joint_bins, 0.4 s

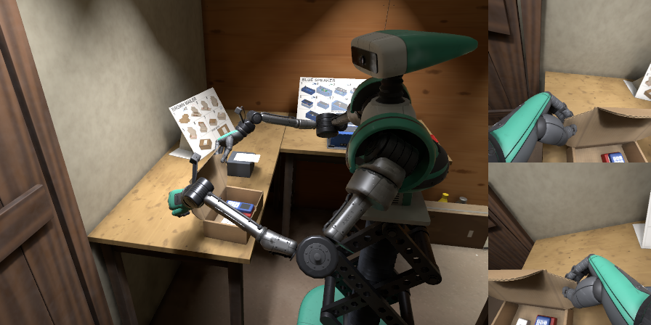R joints 46 38 -38 92 64 -56 58, 592 -95 973, -4 75 -65, 97 -12 -20, 0, tips 16 41 124, 23 53 126, 5 53 124, -13 52 121, -28 51 109. L joints 34 38 -16 90 68 -64 42, 590 199 973, 0 -76 -65, -97 -15 18, 0, tips 15 -40 124, 21 -53 125, 4 -52 125, -12 -52 121, -27 -51 109. Torso joints 290. Base. Camera 160 996 1572, 26 -85 -46, -96 -29 -1

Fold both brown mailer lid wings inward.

138 120 128 106 130 128 118 0 128 128 128 128 127 127 128 128 128 128 127 128 128 127 128 150 113 116 102 121 127 122 0 128 126 127 128 131 126 128 130 127 128 129 128 128 128 128 128 128 128 128
